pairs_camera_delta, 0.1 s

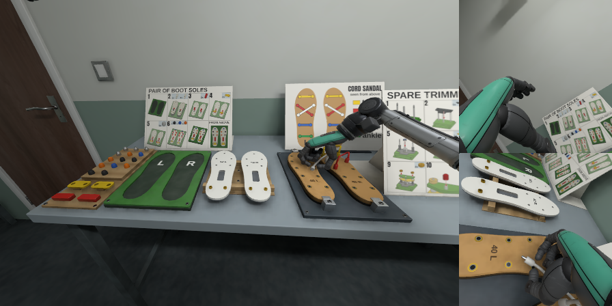R 281 52 515, -6 94 34, -84 -23 48, 7, tips 17 31 106, 18 63 107, 6 43 74, -10 40 66, -21 39 60. L -211 -231 171, 7 22 97, -3 97 -22, 96, tips 15 12 123, 21 -106 124, 4 -106 125, -13 -107 122, -28 -104 102. Base. Head 5 10. Camera 325, -3 -88 -47

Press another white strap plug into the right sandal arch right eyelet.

R: position x=+1 y=+2 z=+1 rotation rx=+0.0 ry=+0.0 rz=+0.1 grip=+1 thumb thumb_x=+0 thumb_y=+0 thumb_z=+0 index index_x=+0 index_y=+0 index_z=+0 middle middle_x=+0 middle_y=+0 middle_z=+0 ring ring_x=+0 ring_y=+0 ring_z=+0 little little_x=+0 little_y=+0 little_z=+0 | L: position x=+0 y=+0 z=+0 rotation rx=+0.0 ry=+0.1 rz=-0.1 | head pan=-0.1 tilt=+0.0
